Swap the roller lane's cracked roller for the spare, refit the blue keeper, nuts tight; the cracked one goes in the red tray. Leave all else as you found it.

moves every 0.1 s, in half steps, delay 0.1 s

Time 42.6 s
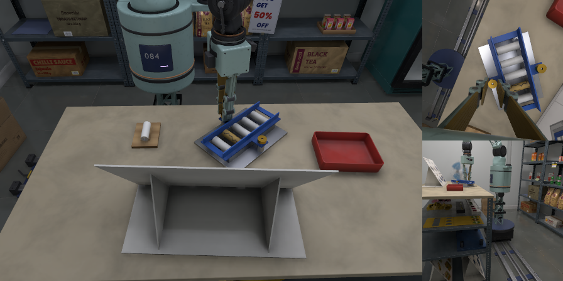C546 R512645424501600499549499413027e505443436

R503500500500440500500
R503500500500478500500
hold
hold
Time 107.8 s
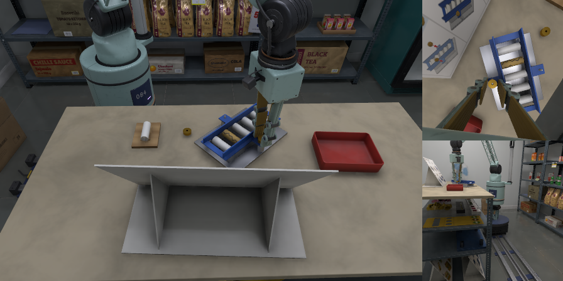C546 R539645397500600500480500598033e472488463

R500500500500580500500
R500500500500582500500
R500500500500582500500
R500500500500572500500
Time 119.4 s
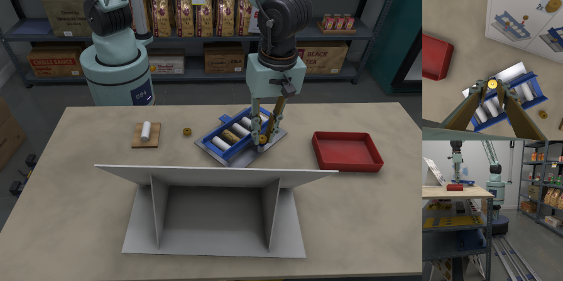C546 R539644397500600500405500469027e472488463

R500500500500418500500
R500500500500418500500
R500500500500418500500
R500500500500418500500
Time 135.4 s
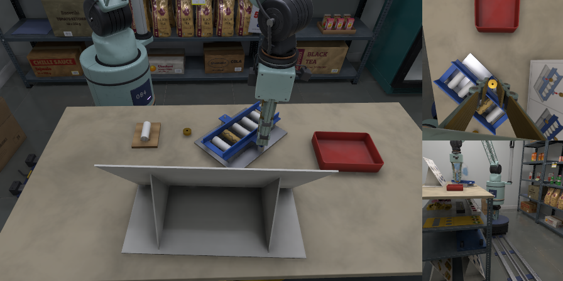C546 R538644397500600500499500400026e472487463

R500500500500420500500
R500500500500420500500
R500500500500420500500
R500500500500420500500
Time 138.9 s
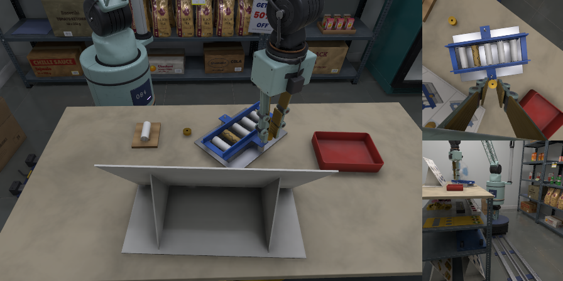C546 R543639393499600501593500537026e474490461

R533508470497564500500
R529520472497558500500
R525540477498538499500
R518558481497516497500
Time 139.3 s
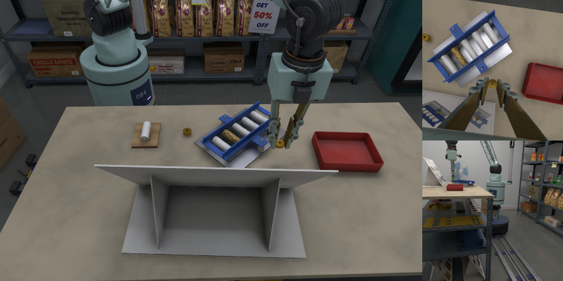C546 R550641386499600501600501494026e480497456

R511560491
R503550497
R499534502
R499522502
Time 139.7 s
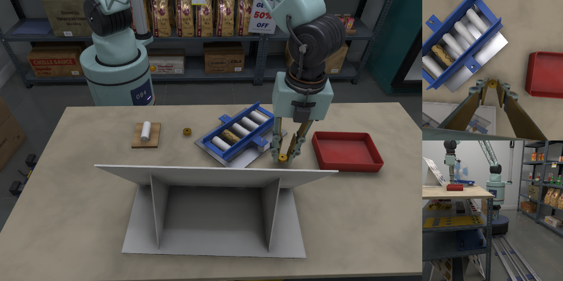C546 R552653384499600500600501490026e483502453

hold
R500502500500500500510
R500502500500500500508
hold
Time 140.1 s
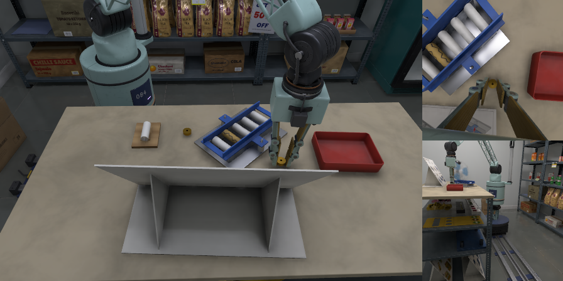C546 R552655385500600499600500490026e484502453

hold
hold
hold
R500488500
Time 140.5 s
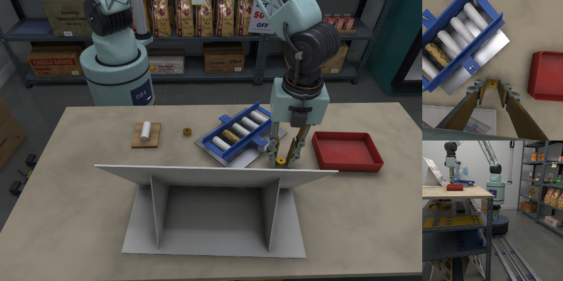C546 R552655385500600499600500490035e484502452

R500474500
R500450500
R496434505500502500540
R482424519502510501540
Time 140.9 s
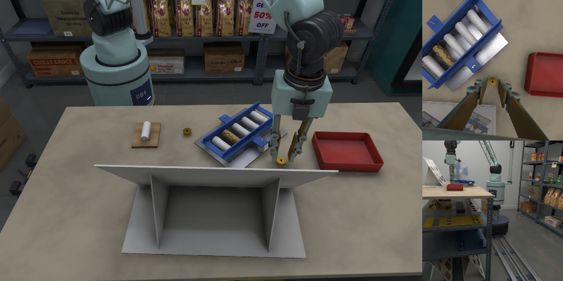C546 R552646385500600499599500490036e481498456

R465428536502522501540
R445454553502540501540
R432480568503556500536
R428496570503564500500
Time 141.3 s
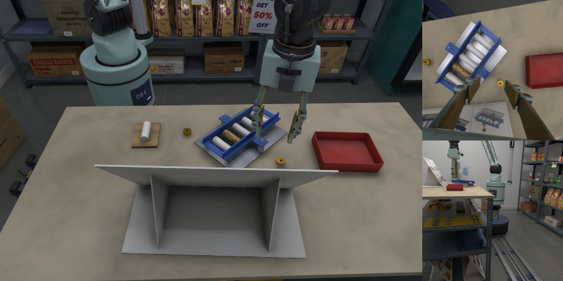C546 R541635395501600499593499463091e470485465

R428500570502562501500
R436502564503552503500
R446508554505538504500
R467514533505520504500
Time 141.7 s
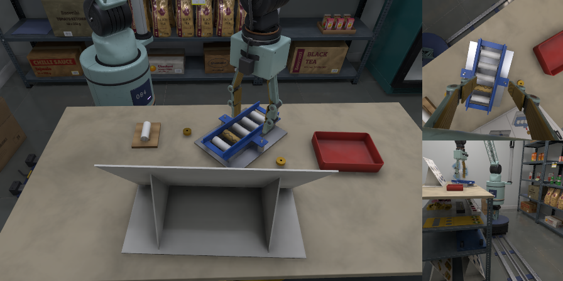C546 R527636409501600499571498430098e461476474

R486516514
R496512502
R499506502
hold
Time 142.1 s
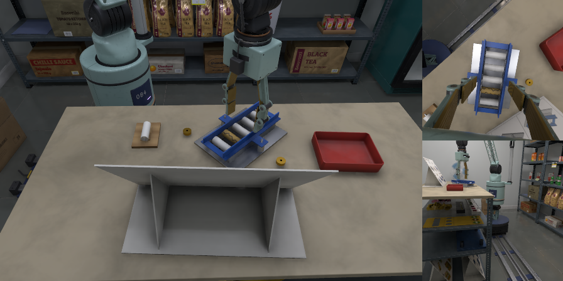C546 R525638411500600500570500428098e462477474

hold
R501506498
R500516500
R500526500
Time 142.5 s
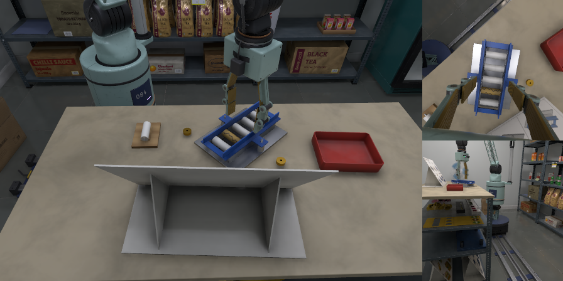C546 R525640411500600500570500428098e462477473

R500530500
R498526499
R498520499
hold
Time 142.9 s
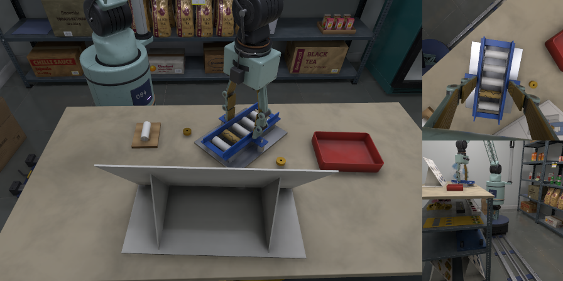C546 R525645410500600500570500428098e465480471

hold
R499500502
R500500500500500500478
hold
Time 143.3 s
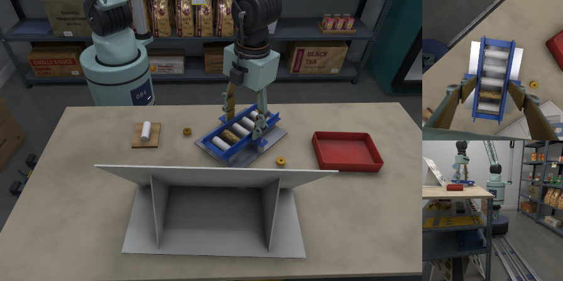C546 R525646410500600500570500428098e465480470

R500500500
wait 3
R500502500498500499492
hold
hold
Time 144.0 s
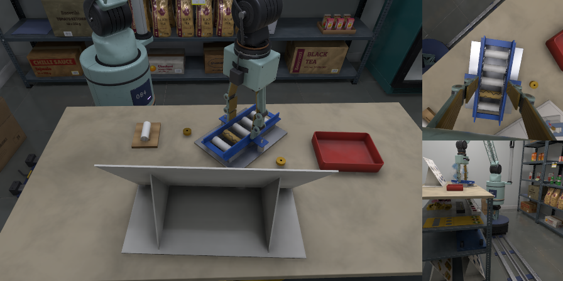C546 R525645410500600500570500428083e465480470

hold
hold
hold
hold
R500494500
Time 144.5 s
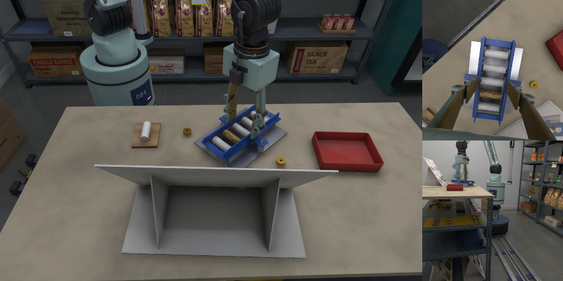C546 R525646410500600500570500428083e465480471

R502486501
R502474501
R497470500
R480462496502500501500
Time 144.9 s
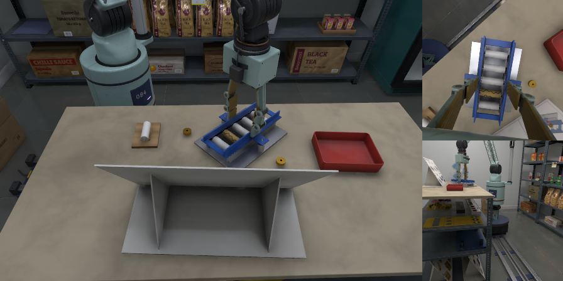C546 R525642411500600499570499428083e463477473

R458462491
R428472486
R405486482
R395496479
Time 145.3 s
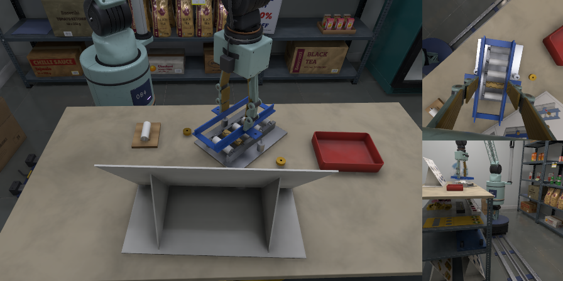C546 R514636408501600500570499428083e452472475

R393498478
R393500478
R392498479
R393498481
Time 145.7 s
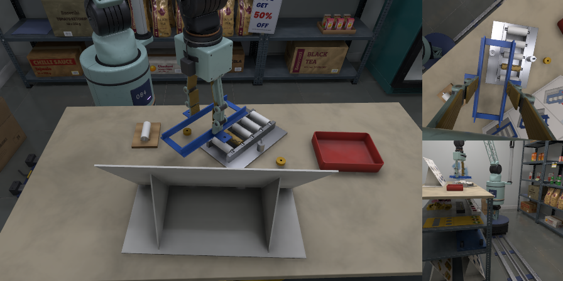C546 R491635404502600500570499428083e440469474

R393500481
R392500479
R393500475
R393498475
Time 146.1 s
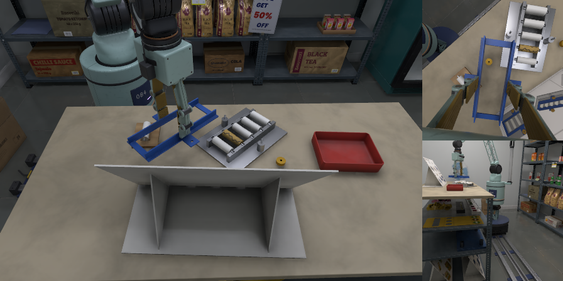C546 R468635399502600500570499428083e428466473

R394498473
R395500469
R398500463
R405500451
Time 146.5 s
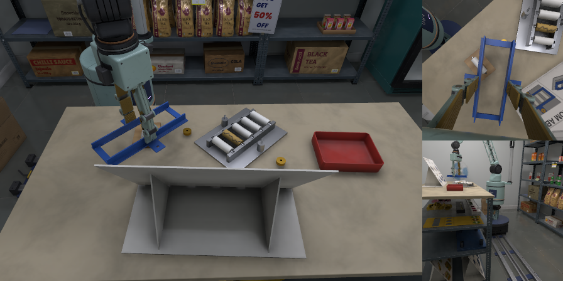C546 R446635393502600500570499428083e418465471

R411500438
R424502423
R436502412
R447508405
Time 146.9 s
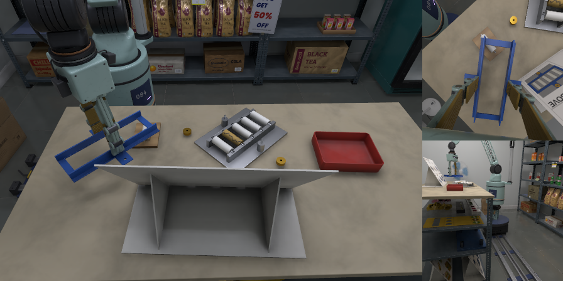C546 R428635379502600501570500428083e411469461

R454518412
R469544437
R486568464
R497576485
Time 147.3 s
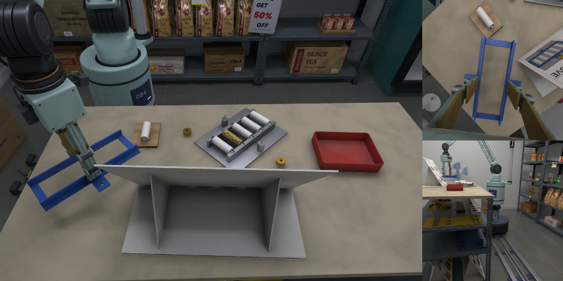C546 R419641364501600502570501428083e409478447

R501564496
R503544500
R503526500
R500512500
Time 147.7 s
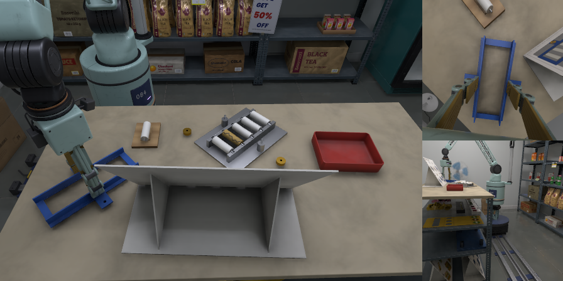C546 R419653363500600500570500428083e410481441

R500504500500500500515
hold
hold
R500500500
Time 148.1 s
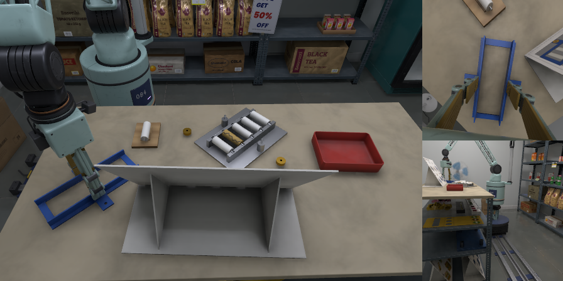C546 R419654363500600500570500428090e410482441

hold
hold
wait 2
R500488500
R500472500
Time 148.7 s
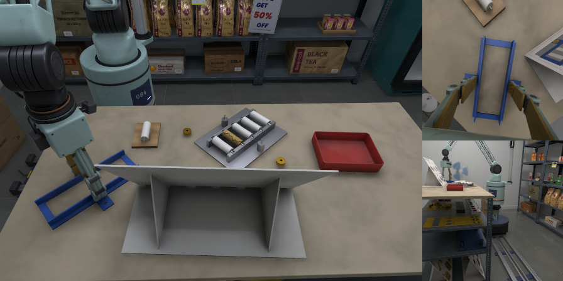C546 R419654363500600500570500428098e410481441

R502446501
R508428506500502500460
R527424523500512500460
R549436541500524500460
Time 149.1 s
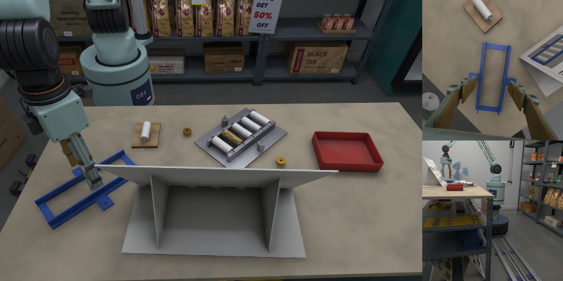C546 R422640365500600499567499426085e410475451

R569464558503534500460
R579486567503542500460
R586500565503548500500
R589500562501548498500
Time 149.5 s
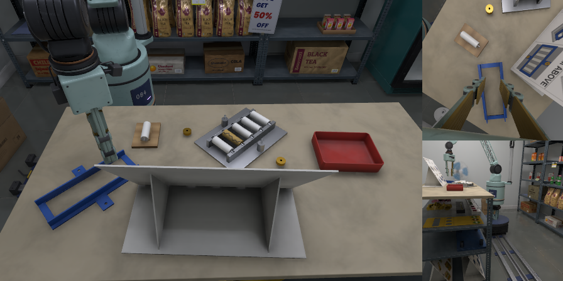C546 R438635378499600499542499409032e417469462

R593502555503546497500
R596502550503546497500
R600500540503546497500
R602500534503546497500
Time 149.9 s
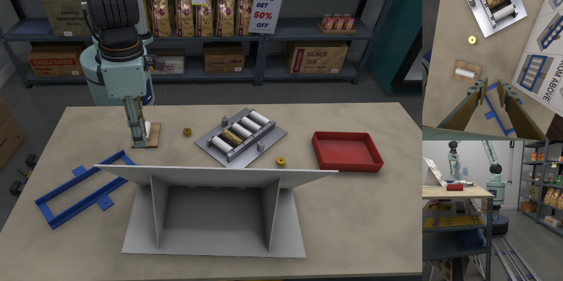C546 R458635389498600498508498400031e427468468

R605502528504546495500
R607504525502546494500
R607502522501546496500
R607502525501546496500
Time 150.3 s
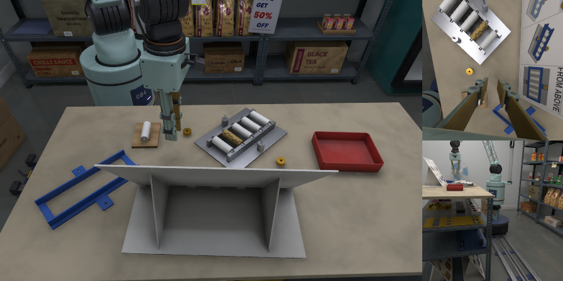C546 R480635394498600499474498404031e438470470

R607502522501546496500
R606504524501546496500
R607502522501546496500
R604504523501544496500
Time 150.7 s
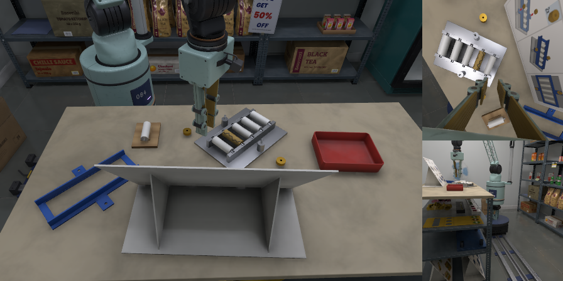C546 R502635400498600499442498418031e450473471

R589516518501534496500
R571526515501522496500
R540532508
R516530503
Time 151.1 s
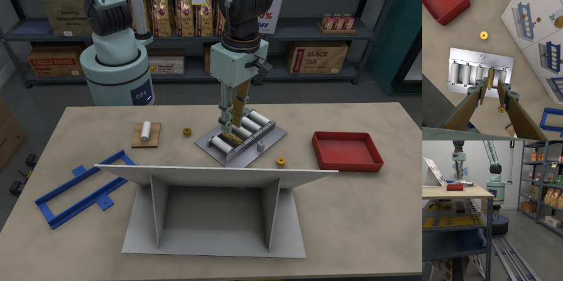C546 R517639403497600500429498430031e459478469

R500518500500500494500
hold
hold
R500502500501500498500
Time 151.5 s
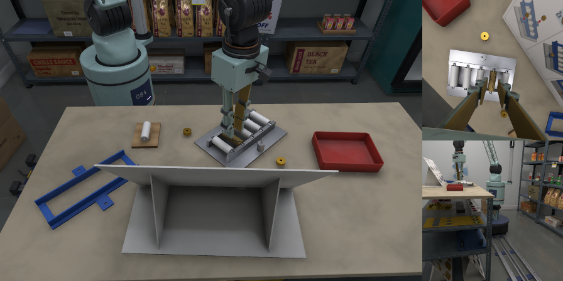C546 R517641403500600499428499430031e459478469

R500502500
hold
hold
R500508500
R502518501
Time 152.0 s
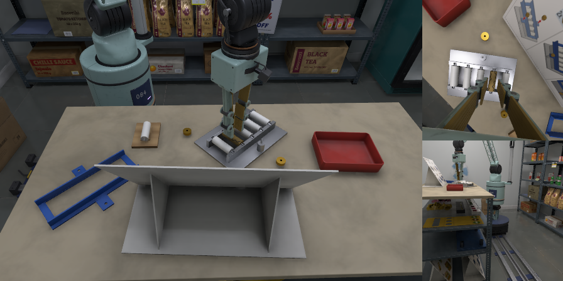C546 R517642403500600500428500430031e459478468

R502528501
R500530500
R500528500
R500522500
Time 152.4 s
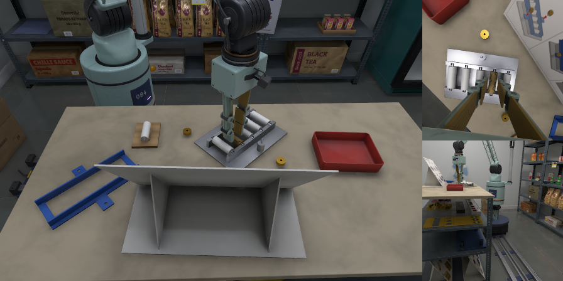C546 R518648403500600500428500430031e462481465

hold
hold
hold
R500500500500500500487
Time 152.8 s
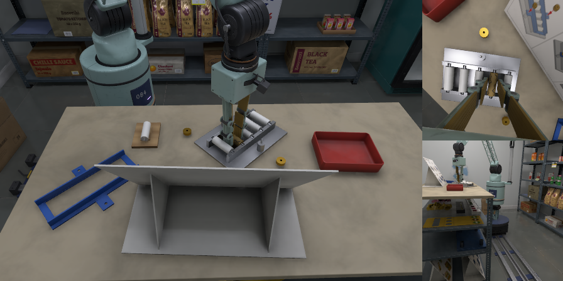C546 R518650403500600500428500430031e462481465

hold
hold
hold
hold
hold
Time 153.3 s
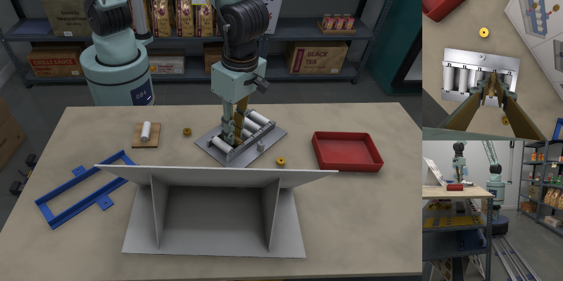C546 R518650403500600500428500430023e462481465

R500500500500500500494
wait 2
R500494500
R500488500
R500480500
R500474500
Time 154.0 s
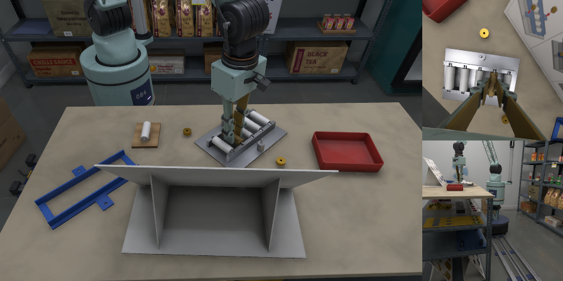C546 R518647403500600500428500430023e461480466

R503458500
R514448499
R544452495500504500500
R576466491502508501500
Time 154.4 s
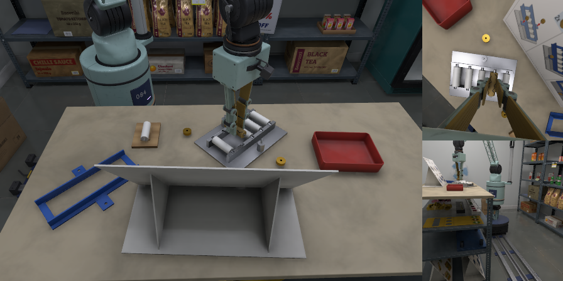C546 R522637403501600499427500431023e460477470

R595484486502512501500
R601496486500514500500
R604502486498514499500
R605502487498514496500
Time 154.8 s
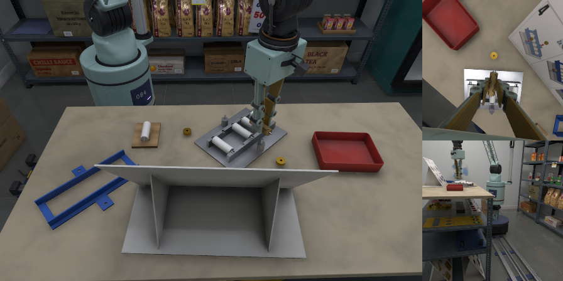C546 R542635400498600500421499439023e472485467

R603502487498514496500
R603502487498512496500
R604504486498512496500
R604504486498514496500
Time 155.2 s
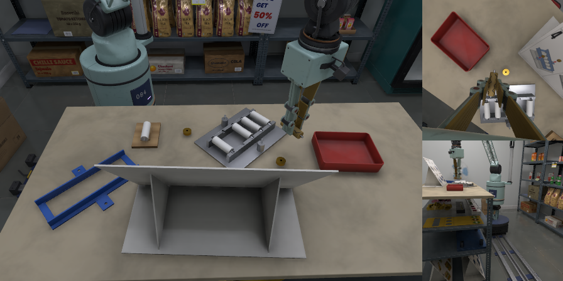C546 R564635397498600500415499447023e485496464

R604504486498514496500
R604502486498514496500
R604504486498514496500
R600508487498514496500
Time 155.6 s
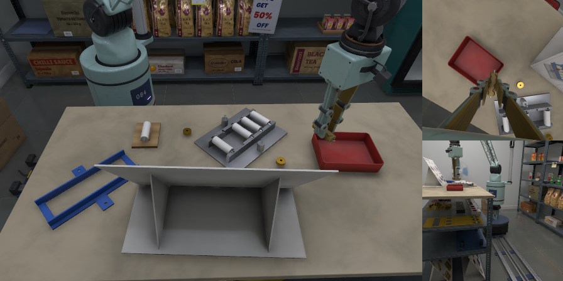C546 R586635394498600501410499456023e499510460

R587520490498510496500
R570530491498506496500
R541532492
R515528497
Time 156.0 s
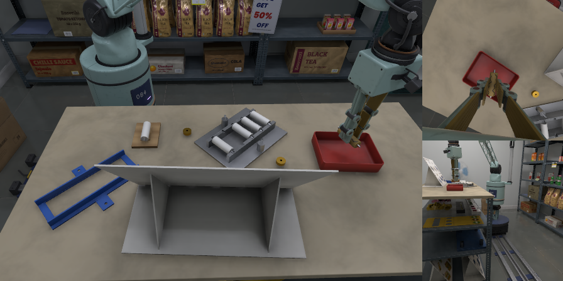C546 R601640393498600500408498461023e509523458

R503516500
hold
hold
hold
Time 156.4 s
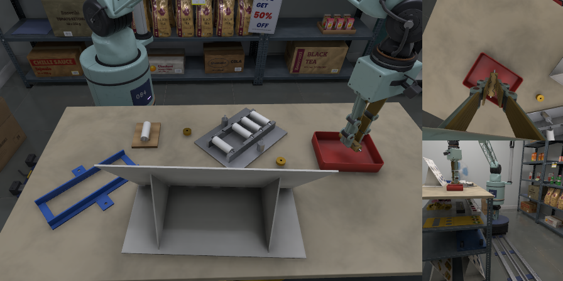C546 R601642393500600500408500461023e509522458

R500514500
R500528500
R501546498
R500552500
